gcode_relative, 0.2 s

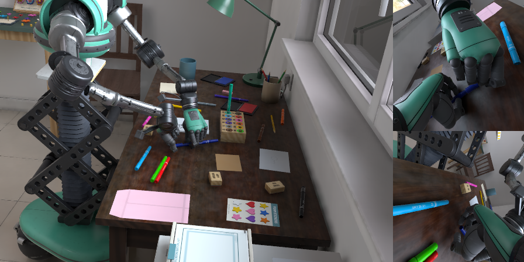R 386 -217 7, 39 18 -90, -44 90 -1, 10, tips 17 29 106, 18 65 108, 6 43 74, -10 41 66, -21 39 60. L 449 -172 -6, 2 1 -100, -42 91 0, 0, tips 18 -37 104, 19 -59 106, 7 -43 68, -10 -40 60, -21 -40 54. Base. Camera 477 -1621 780, -1 90 -44, 100 5 8

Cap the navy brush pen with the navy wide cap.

T1 G91 G1 X0.0 Y0.0 Z0.0 A0.0 B0.0 C0.0 S9.4
T2 G91 G1 X0.0 Y0.0 Z0.0 A0.0 B0.0 C0.0 S2.6
T2 M100 (thumb) -0.2 6.6 3.0
T2 M100 (index) -1.1 -5.7 2.7
T2 M100 (middle) 0.0 0.0 -1.0
T2 M100 (ring) 0.0 -0.5 -1.3
T2 M100 (little) -0.4 0.2 -1.6
